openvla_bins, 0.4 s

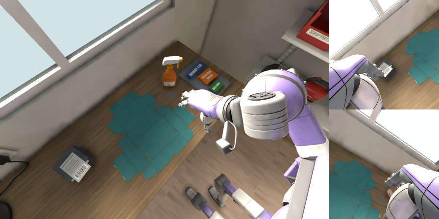R 95 21 468, -1 40 92, -63 -72 30, 96, tips 15 -12 123, 21 106 124, 4 106 125, -13 107 122. L -130 358 311, -1 40 92, 63 72 -30, 96, tips 15 12 123, 21 -106 124, 4 -106 125, -13 -107 122. Base. Camera 1577, 1 -40 -92

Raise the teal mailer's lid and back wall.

128 128 128 128 128 128 255 128 128 128 128 128 128 128 128 128 128 128 128 128 128 128 128 128 128 255 128 128 128 128 128 128 128 128 128 128 128 128 203 114 139
